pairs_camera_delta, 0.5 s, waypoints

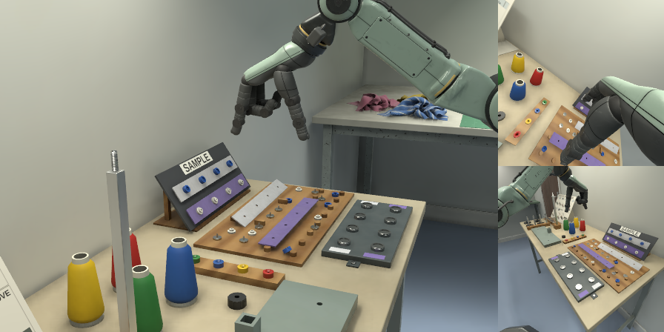R 34 -69 988, 1 96 28, -92 -10 38, 81, tips 20 -13 147, 20 121 150, 8 53 96, -13 49 82. Camera 1272, -1 -96 -28

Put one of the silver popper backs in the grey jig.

position x=-18 y=+1 z=+13 rotation rx=+0.0 ry=+1.8 rz=+0.5 grip=-13 thumb thumb_x=+0 thumb_y=+10 thumb_z=+1 index index_x=+0 index_y=-10 index_z=+0 middle middle_x=+0 middle_y=-1 middle_z=-6 ring ring_x=+0 ring_y=+0 ring_z=-2
